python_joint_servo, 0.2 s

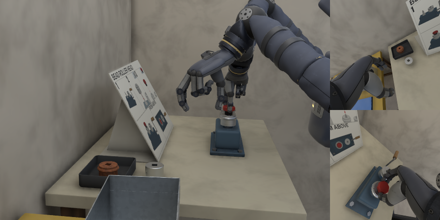R joints 137 -4 -118 99 129 -98 166, 400 -20 945, 1 0 -100, 5 -100 0, 34, tips 14 22 124, 24 71 125, 7 72 125, -10 43 56, -22 42 51. L joints 100 69 -67 118 75 -99 57, 482 329 1022, 0 0 -100, -97 -24 0, 64, tips 15 -7 124, 23 -86 126, 6 -87 126, -10 -41 66, -21 -39 60. Torso joints 539. Camera 465 1237 1215, 11 -97 -22, -99 -12 2
right.servo_j([2.390, -0.063, -2.065, 1.722, 2.250, -1.704, 2.899])
right.gripper.move(0.034)
right.move_thumb(0.014, 0.022, 0.124)
right.move_index(0.024, 0.071, 0.125)
right.move_middle(0.007, 0.072, 0.125)
right.move_ring(-0.010, 0.043, 0.056)
right.move_little(-0.022, 0.042, 0.051)
left.servo_j([1.748, 1.210, -1.163, 2.053, 1.317, -1.732, 0.992])
left.gripper.move(0.064)
left.move_thumb(0.015, -0.007, 0.124)
left.move_index(0.023, -0.086, 0.126)
left.move_middle(0.006, -0.087, 0.126)
left.move_ring(-0.010, -0.041, 0.066)
left.move_little(-0.021, -0.039, 0.060)
torso.move(0.539)

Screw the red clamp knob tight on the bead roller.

right.servo_j([2.446, -0.156, -2.237, 1.586, 2.539, -1.692, 3.024])
right.gripper.move(0.019)
right.move_thumb(0.019, 0.056, 0.112)
right.move_index(0.022, 0.054, 0.120)
right.move_middle(0.006, 0.054, 0.119)
right.move_ring(-0.010, 0.044, 0.056)
right.move_little(-0.021, 0.042, 0.051)
left.servo_j([1.750, 1.210, -1.161, 2.053, 1.319, -1.734, 0.991])
left.move_index(0.024, -0.086, 0.126)
left.move_little(-0.021, -0.039, 0.059)
